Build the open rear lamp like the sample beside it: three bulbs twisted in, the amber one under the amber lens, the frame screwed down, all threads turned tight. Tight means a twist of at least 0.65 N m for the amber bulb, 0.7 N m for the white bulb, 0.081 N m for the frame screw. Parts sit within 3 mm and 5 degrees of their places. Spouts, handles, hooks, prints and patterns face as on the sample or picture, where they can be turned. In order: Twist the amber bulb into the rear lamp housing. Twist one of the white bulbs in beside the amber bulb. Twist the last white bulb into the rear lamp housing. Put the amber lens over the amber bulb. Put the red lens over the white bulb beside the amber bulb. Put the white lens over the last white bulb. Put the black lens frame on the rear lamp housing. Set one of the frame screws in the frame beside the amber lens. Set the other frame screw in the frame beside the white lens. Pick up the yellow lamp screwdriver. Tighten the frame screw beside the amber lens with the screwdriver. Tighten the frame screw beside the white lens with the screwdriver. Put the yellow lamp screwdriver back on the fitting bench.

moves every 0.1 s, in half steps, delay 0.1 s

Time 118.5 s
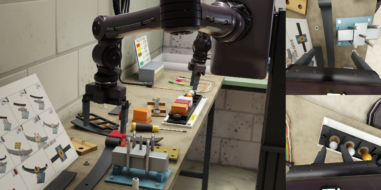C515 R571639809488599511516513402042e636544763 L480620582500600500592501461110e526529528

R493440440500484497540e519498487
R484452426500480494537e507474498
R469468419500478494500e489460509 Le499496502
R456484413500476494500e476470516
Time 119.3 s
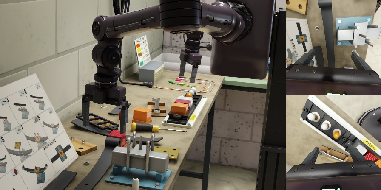C515 R557624778492599508545511411086e634539764 L479620582499600500592501461110e526528528

R444498414498476496500
R443498413498476496500
R443498413498476496500
R443498413498478496500
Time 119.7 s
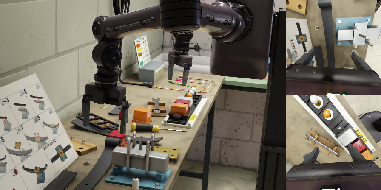C515 R544624759494600505561508421086e618540771 L480620582500600500592501461110e526528528

R444500414498478496500
R444500414498476496500
R443502415497476497500e386494498
R442506420497476497500e387474485 Le496506502
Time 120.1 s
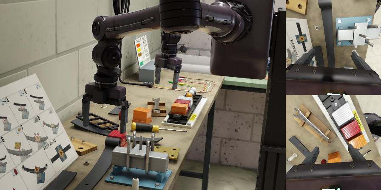C515 R531624740497600504574505433086e595542774 L480620581500600500592501461110e526528528

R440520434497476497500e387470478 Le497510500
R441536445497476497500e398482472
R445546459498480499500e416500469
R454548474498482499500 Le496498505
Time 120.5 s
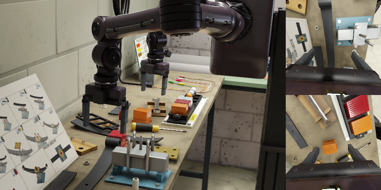C515 R517629725499600501585501448086e571537770 L479620581500600500592501461110e526529528

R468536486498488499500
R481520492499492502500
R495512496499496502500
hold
